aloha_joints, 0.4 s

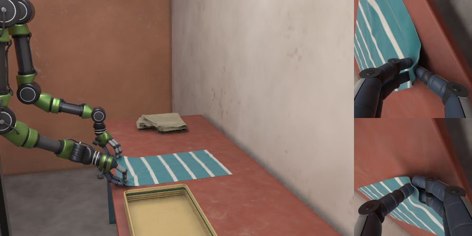R joints -23 -13 74 -101 -36 -42, 478 -145 831, 60 9 -80, -73 47 -49, 0, tips 0 -7 143, 12 8 145, -12 7 145. L joints -1 -6 80 3 -71 -42, 477 144 831, 51 -47 -72, -53 48 -70, 0, tips 0 7 143, 12 -8 145, -12 -8 145. Torso joints 807. Base. Camera 356 -1619 1539, 23 93 -28, 97 -24 0
[-0.020, -0.100, 1.391, 0.052, -1.238, -0.732, 0.00, 0.000, 0.007, 0.143, 0.012, -0.008, 0.145, -0.012, -0.008, 0.145, -0.400, -0.233, 1.293, -1.770, -0.631, -0.740, 0.00, 0.000, -0.007, 0.143, 0.012, 0.008, 0.145, -0.012, 0.007, 0.145, 0.807, 0.000, 0.000, 0.000]

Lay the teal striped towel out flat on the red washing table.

[-0.012, -0.114, 1.418, 0.050, -1.253, -0.737, 0.19, 0.000, 0.022, 0.145, 0.012, -0.022, 0.146, -0.012, -0.022, 0.146, -0.402, -0.250, 1.321, -1.753, -0.630, -0.759, 0.18, 0.000, -0.023, 0.145, 0.012, 0.021, 0.147, -0.012, 0.021, 0.146, 0.807, 0.000, 0.000, 0.000]
